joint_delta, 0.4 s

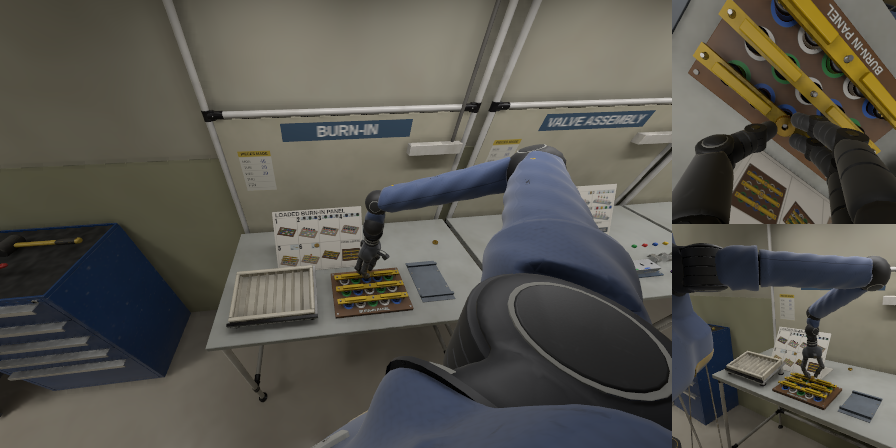R joints 83 75 -112 110 -63 -11 24, 561 -555 78, 0 0 -100, -15 99 0, 16, tips 0 -20 177, 15 18 178, -15 18 178. Torso joints 923. Base. Camera 124 -61 889, 62 -45 -64, -59 -81 0

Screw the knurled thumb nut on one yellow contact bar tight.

R468505536499495498942497t500501500i500500500m500500501 B500500500
